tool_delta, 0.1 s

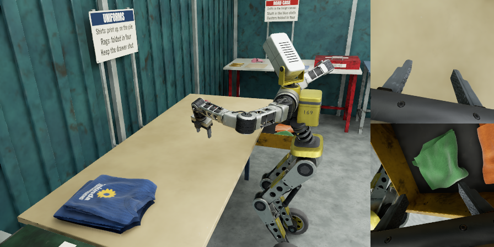R 706 800 2029, -17 90 -41, 43 44 79, 90. L 70 670 1518, 12 91 39, 73 19 -66, 70. Base. Camera 1620, -2 37 93, 100 5 0

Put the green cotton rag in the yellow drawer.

R500497503501499518502 L500500500
